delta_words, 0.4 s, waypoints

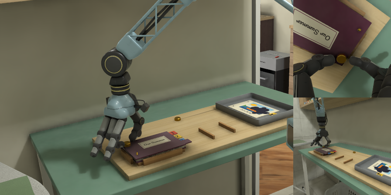R -111 517 1125, 1 100 0, -62 1 -79, 32, tips 0 -29 158, 30 125 157, 0 26 161, -30 122 160. Camera 574, -3 31 95, 100 9 0

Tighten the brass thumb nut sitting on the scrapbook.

R left 1 up 1 tipnear 1 ccw 46 close 1t500500500i500500500m500500500r500504496
